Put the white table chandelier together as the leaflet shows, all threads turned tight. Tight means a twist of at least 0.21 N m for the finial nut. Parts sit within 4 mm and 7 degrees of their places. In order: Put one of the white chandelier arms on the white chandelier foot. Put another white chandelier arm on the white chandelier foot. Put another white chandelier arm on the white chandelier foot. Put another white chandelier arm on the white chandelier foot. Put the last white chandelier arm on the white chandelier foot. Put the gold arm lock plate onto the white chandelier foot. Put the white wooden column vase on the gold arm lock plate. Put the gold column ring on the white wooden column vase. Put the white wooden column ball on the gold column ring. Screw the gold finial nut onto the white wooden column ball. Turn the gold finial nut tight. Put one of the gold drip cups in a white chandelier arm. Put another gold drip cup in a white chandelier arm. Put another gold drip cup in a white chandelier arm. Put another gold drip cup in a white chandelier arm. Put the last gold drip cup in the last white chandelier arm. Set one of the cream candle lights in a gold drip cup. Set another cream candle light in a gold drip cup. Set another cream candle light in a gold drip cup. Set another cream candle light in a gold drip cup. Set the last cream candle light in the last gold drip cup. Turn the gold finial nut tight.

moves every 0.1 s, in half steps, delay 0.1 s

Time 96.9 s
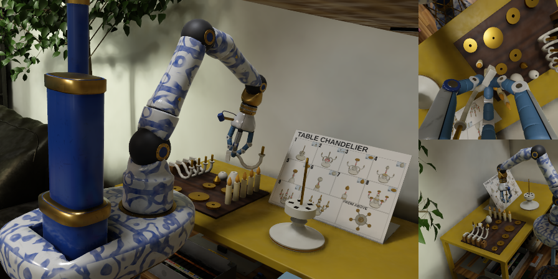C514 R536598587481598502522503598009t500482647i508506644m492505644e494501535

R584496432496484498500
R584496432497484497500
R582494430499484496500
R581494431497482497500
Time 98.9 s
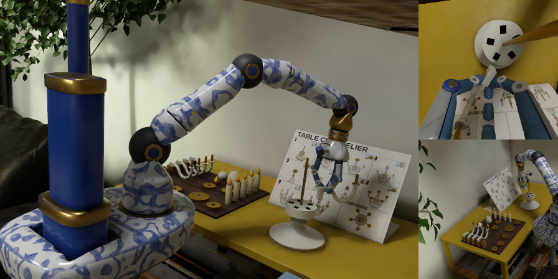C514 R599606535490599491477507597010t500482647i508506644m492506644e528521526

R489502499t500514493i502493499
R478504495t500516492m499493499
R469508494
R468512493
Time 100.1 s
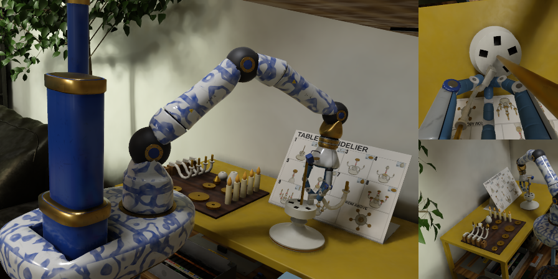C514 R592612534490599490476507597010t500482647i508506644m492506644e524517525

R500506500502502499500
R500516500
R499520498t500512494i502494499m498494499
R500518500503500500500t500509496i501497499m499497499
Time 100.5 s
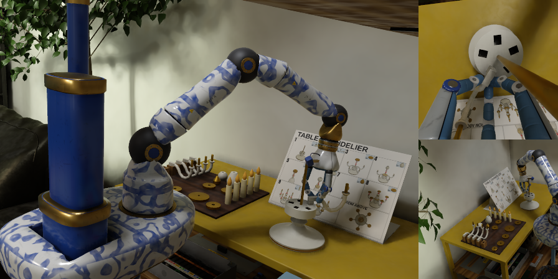C514 R592615534490599491477506597010t500482647i508506644m492506644e525518525

R500510500t500503499i501498500m500498500
Rt500499500i501500500m499500500
Rt500499500m499500500
Rt500499499i502501500m498501500
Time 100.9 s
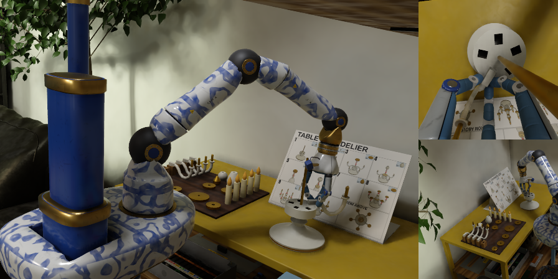C514 R592616534490599492477505597013t500480647i509507644m491507644e525518525

Rt500498499i503501500m497501500
Rt500495500i508504501m493504501
Rt500494500i510504502m491505502
Rt500497500i509504502m491504502
hold
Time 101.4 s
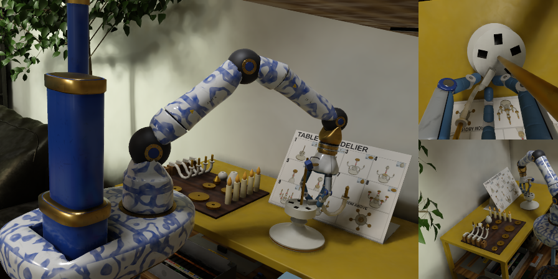C514 R592616534490599492477505597029t500474647i518511645m482511646e525518525

R500496500t500501500i505502502
R501480502i504502501m498501500
R504462505500502500500t500498500i504502501m496502500
R497442513t500496500i504502500m496502500
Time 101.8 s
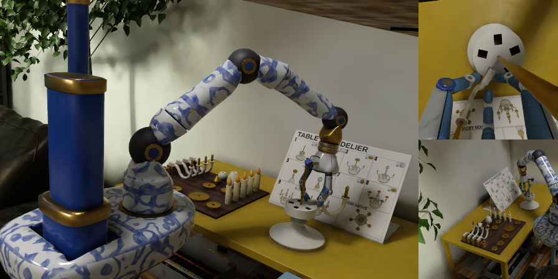C514 R592612534490599492478505597035t500475647i523513647m478513646e524517525

R488434523498506501500
R471454547500510503500i501501500m498501500
R456482572500514503500
R447498587500516503500
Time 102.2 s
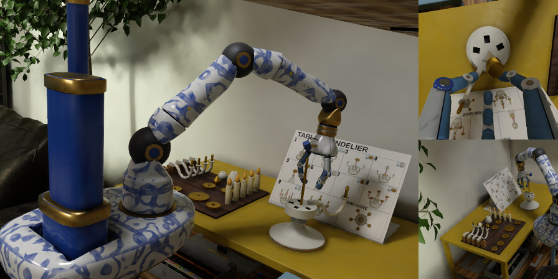C514 R587602542488599493483505598042t500471647i525514647m475514646e519513528

R441504592501516504500
R441506592503516503500
R438508592503518503500
R434508590503518503500
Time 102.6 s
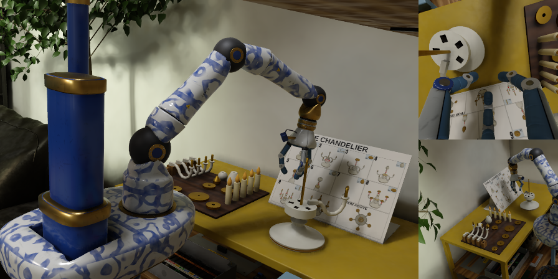C514 R573603564485599495497504600042t500471647i525515647m475514646e513511534

R434506587501516504500
R433506586501516504500
R432506584501518502500
R429506584501518502500
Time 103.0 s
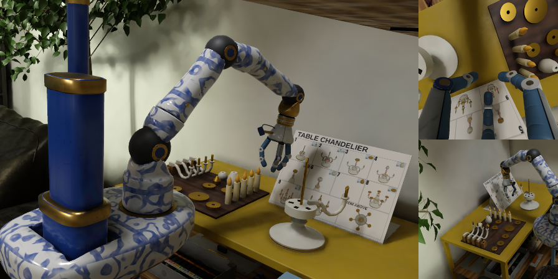C514 R558605583483599498510504599042t500471647i525515647m475514646e507510541

R426506584503518503500
R427508581503518503500
R424506578503516503500
R423506576504516502500e467500529
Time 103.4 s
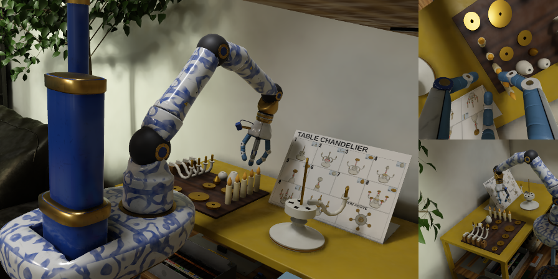C514 R543606599482598501522503598042t500471647i525515647m475514646e501510547

R420506576504518502500
R419506574503518503500
R419506572503516503500
R419506572504516502500
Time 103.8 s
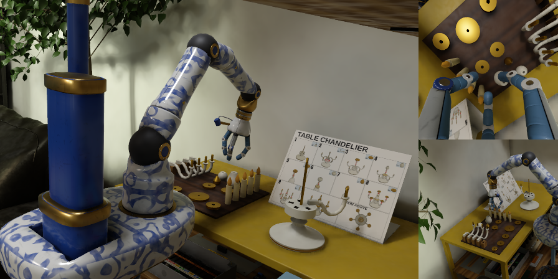C514 R525608615480598505534502594042t500471647i525515647m475514646e494511553

R415506570504518502500
R414506568503518503500
R411506565503516503500
R410506564504516502500
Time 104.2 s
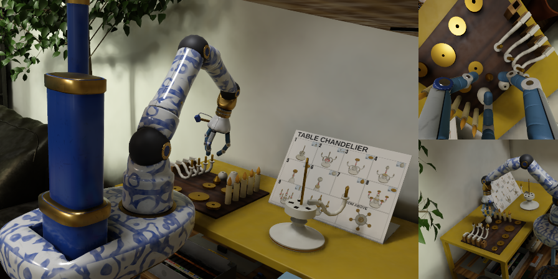C514 R507609630479597509546502589042t500471647i525515647m475514646e487512559

R409506562504518502500
R410506561504518502500
R410512558504516502500
R421528549504516502500
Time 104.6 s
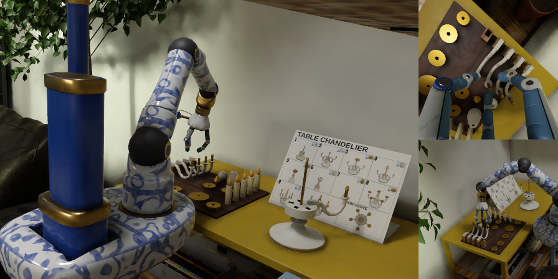C514 R486611643480597513557501582042t500471647i525515647m475514646e478515565

R438548538504514502500
R465552521503510500500
R486546509503506500500
R498526501
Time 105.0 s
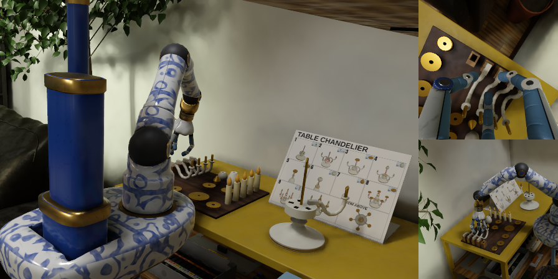C514 R475620650481597517564500576042t500471647i525515647m475514646e474520570

hold
R502500499500500500500
hold
hold
R502508499
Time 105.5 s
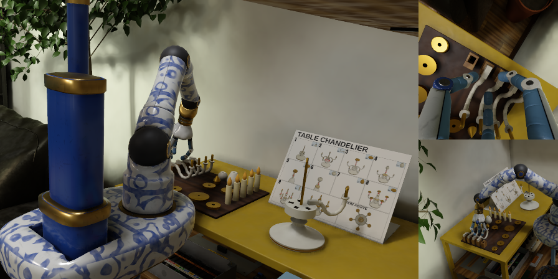C514 R475623651481597517565500576042t500471647i525515647m475514646e475521570

R502518499
R500532500
R500540500
R500536500
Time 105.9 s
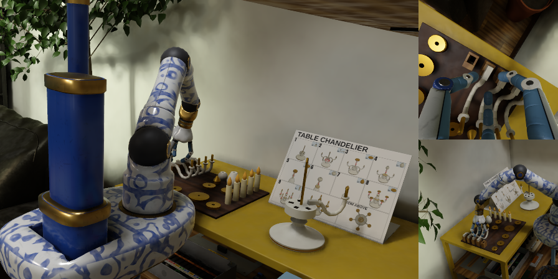C514 R475628650481597517565500576042t500471647i525515647m475514646e475523572

R499526498
hold
R500502500
hold
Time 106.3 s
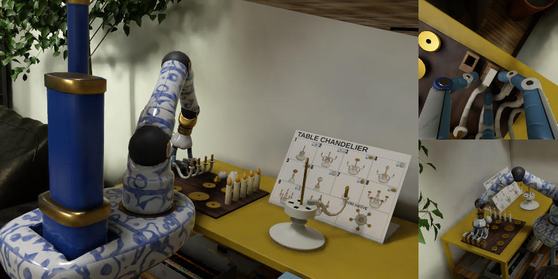C514 R475633650481597517565500576042t500471647i525515647m475514646e476525573

Rt500506500i495497500m504497500
Rt500511500i490494500m509495500
Rt500512500i489493500m510494500
Rt500501500i498499499m503499500
Rt500508497i491495496m508496497
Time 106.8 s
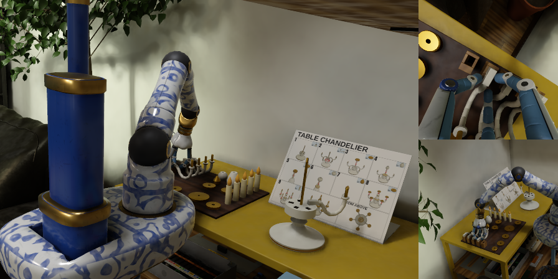C514 R475632650480597517565500576022t500481647i516509647m483510647e476525573

Rt500509497i491495496m509495496
Rt500510497i490494496m509495496
Rt500508497m506495497
Rt500510496i494493496m505494497
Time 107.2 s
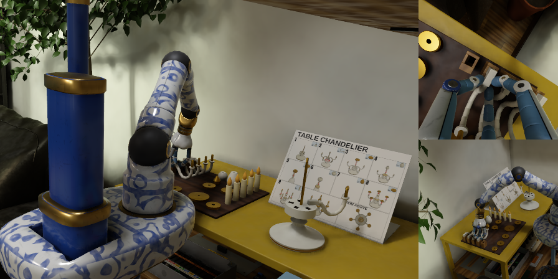C514 R475632650480597517565500576012t500483646i510508645m490508644e476525573

Rt500511495i494492496m505493497
Rt500512494m505493496
Rt500513494i493491495m506492496
Rt500514493m506492495
Rt500515493i492490494m507491495
Ri492489494m507490495
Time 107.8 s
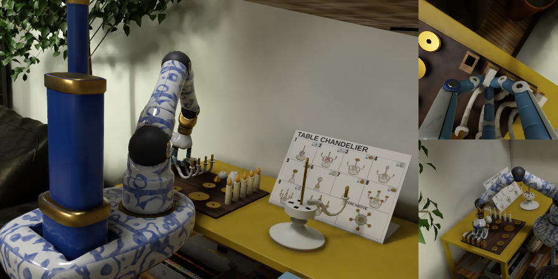C514 R475632650480597517565500576009t500483646i508507644m492507643e476525573

Rt500516492i492488493m507490494
R500494500t500517491i491487492m507489494
R500478500i492487492m506489494
R500460500t500514493i496489495m502491497
R500448500t500512495i500491498m498494500
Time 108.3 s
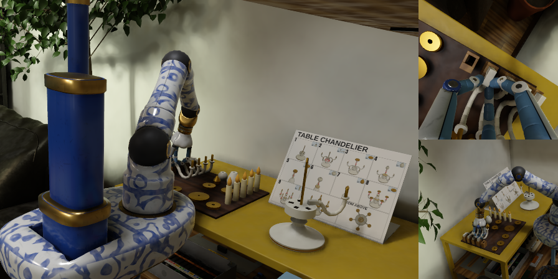C514 R475629650480597517565500576008t500483646i507506644m493506643e475523572

R500444500t500513494i500491497m499494499e486478483
R500446500t500514493i498490496m501493498
R500462500t500515492i497489496m501492497
R502484499t500516492
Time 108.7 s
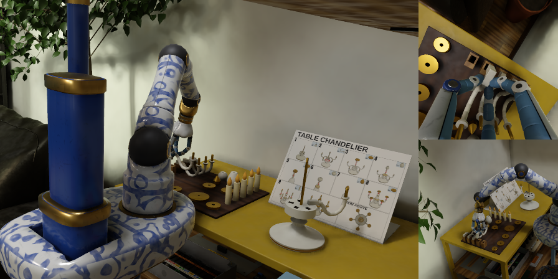C514 R475618650480596518565499576009t500483647i507506644m492506644e473518568

Ri498489496
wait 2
Ri499488496m499492498
hold
R500500500
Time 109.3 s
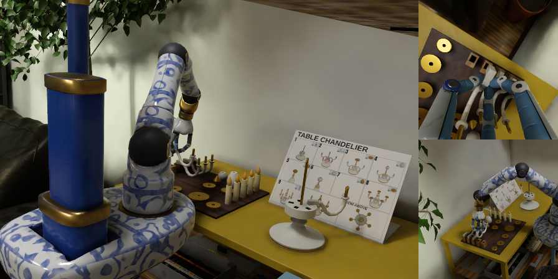C514 R475617650480597517565499576009t500483647i508506644m492506643e473518568

hold
Rt500517491
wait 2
R502480499500496500500m499491498
R505458496500492500500
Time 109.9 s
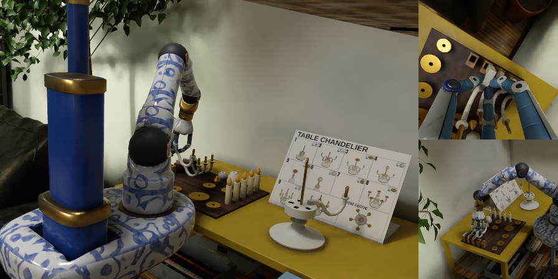C514 R475616650480597517564499577009t500483647i508506644m492506643e473518568

R516438485499482498500
R530432470497472500500
R546446455497466500500
R557468443496462498500
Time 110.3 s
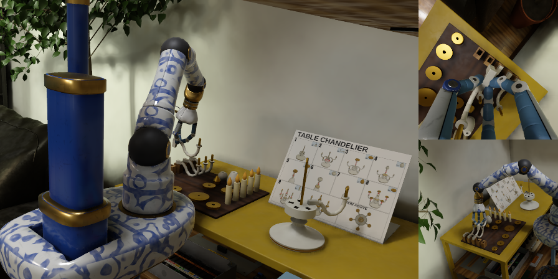C514 R481603644478597513549500587009t500483647i507506644m491505643e477513562

R565484437496460498500
R568492434497462497500
R568494431497462497500
R568494431497462497500
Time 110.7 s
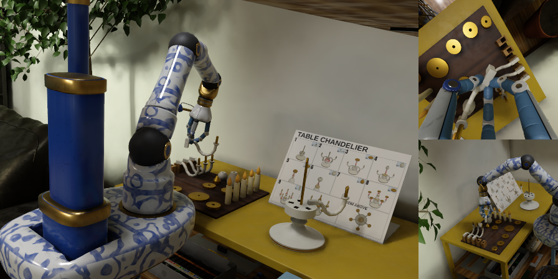C514 R496601630478597505522500598009t500483647i507506644m491505643e484509556

R569494433496462498500
R569496433496462498500
R568494434499462498500
R566494433499462498500
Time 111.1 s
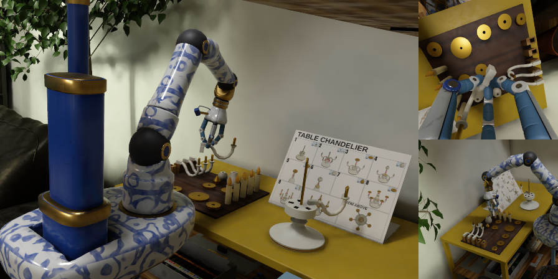C514 R511600616479598498493501600009t500483647i507506644m491505643e489507550

R566494433497462497500
R566494433499462496500
R566494433499462496500
R566494433499462496500
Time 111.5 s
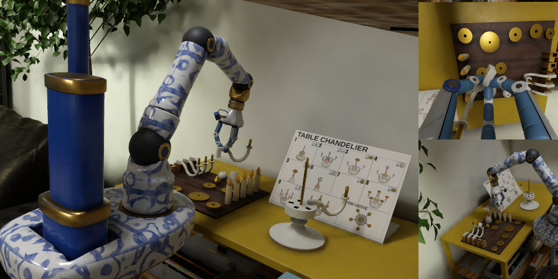C514 R528598599483598492462501592009t500483647i507506644m491505643e494505544

R568494434499462496500
R568494434500462497500
R566494433500462497500
R566494433500462497500
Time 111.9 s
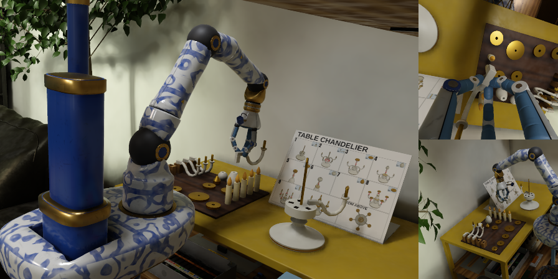C514 R541597586487599488440502580009t500483647i507506644m491505643e497504538

R565494434500462497500
R566494433500462497500
R566494433500462497500
R566494433500462497500
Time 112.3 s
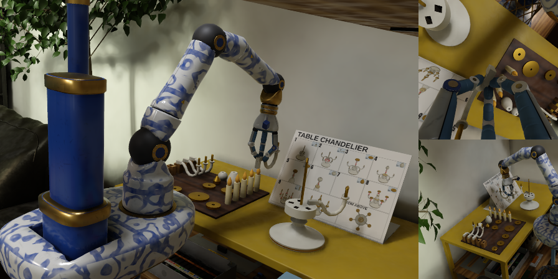C514 R556596572493599486420502560009t500483647i507506644m491505643e501503533

R566494433502462496500
R566494433502462496500
R565496434500462497500
R561502439502462499500
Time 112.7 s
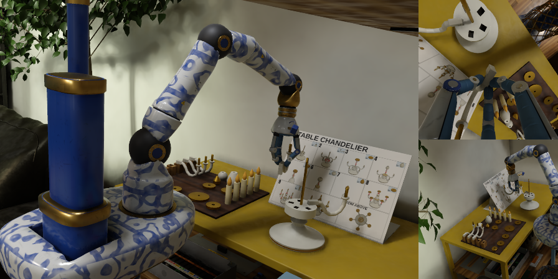C514 R572595555499599486405503531009t500483647i507506644m491505643e506504527

R550520451502466499500
R536540462502470499500
R519546479502478499500e516508500
R508542491502486499500
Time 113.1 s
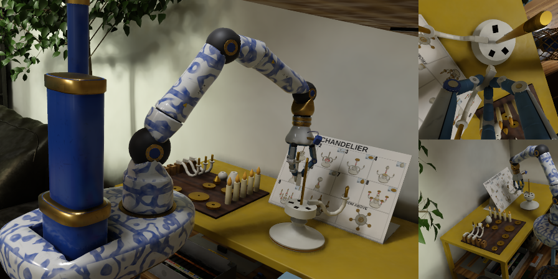C514 R580603549502599488401503512009t500483647i507506644m491505643e511506525

R502524499500494497500
hold
Rt500515492i500490497m498494499
Rt500513494i502492499m497496501
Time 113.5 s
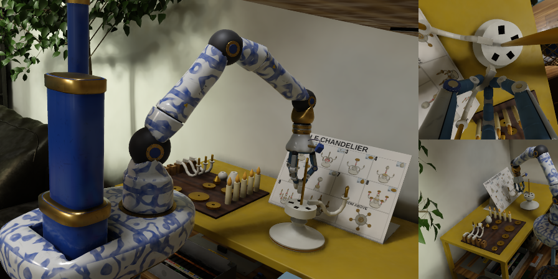C514 R580606549503599488401504510009t500483647i508506644m491505643e511507525

R499500498
R498502488t500515493m498495500
R498506478
R497510471503498500500t500513494i501492498
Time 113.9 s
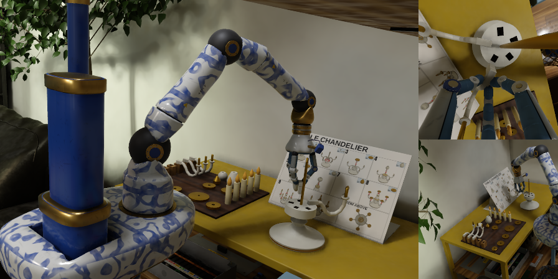C514 R579607546503599488401504510010t500483647i508506644m491506644e511506524

R497512471
R496514480
R499516493
R500514497t500515492i499490497m501493498
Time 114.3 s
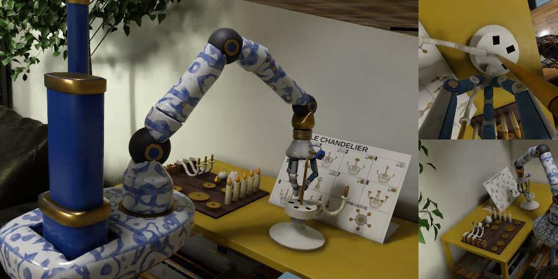C514 R579610542503599489401504509010t500483647i508506644m491506644e512506523

R500510500t500516491i498489496m502492497
R500506500t500516492
Rt500516492
Rt500517491i497488496m503490496
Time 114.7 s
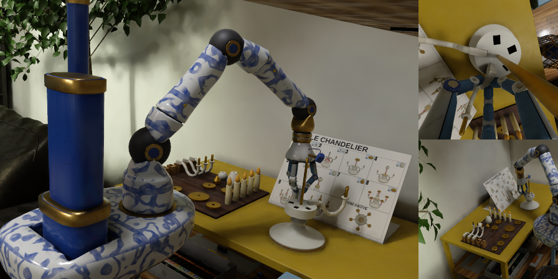C514 R579611542503599489401504509009t500483646i508506644m491506644e512506523

Rt500518491m504490496
R500500500i497487496
R500488500m503490496
R500476500
R500474503503500500500t500517491i498488496m501491497
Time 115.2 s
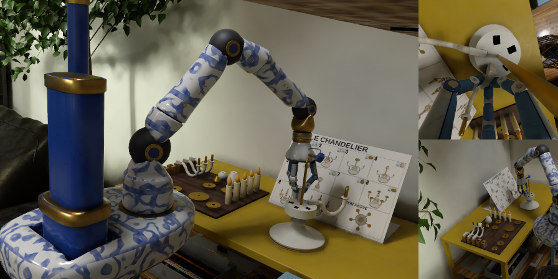C514 R579609542503599489401504509009t500483647i508506644m491506644e511506522

R500480510506502501500i499489496
R502490519511504501500t500516492i499490497m500492498
R505498525516504500500
R503500523516502500500
